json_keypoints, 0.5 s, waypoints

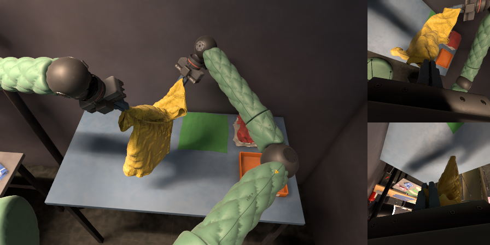R 847 -221 337, -28 53 -80, -59 -76 -29, 4. L 539 -101 547, 41 -32 -85, 20 -88 42, 3. Base. Camera 44 -324 1097, 63 6 -77, 8 -100 -1
{"right": {"points": [880.8, -283.8, 433.1, 854.1, -211.7, 340.2, 840.1, -229.7, 333.3]}, "left": {"points": [489.6, -62.6, 649.1, 541.2, -110.9, 551.4, 536.5, -90.6, 541.6]}, "base": [0.0, 0.0, 0.000]}

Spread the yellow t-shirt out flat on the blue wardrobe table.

{"right": {"points": [898.2, -239.6, 497.2, 881.7, -182.0, 392.4, 871.4, -204.8, 384.8]}, "left": {"points": [465.0, -67.3, 631.9, 522.7, -111.2, 535.4, 520.1, -87.0, 526.3]}, "base": [-0.1, -0.1, 0.000]}
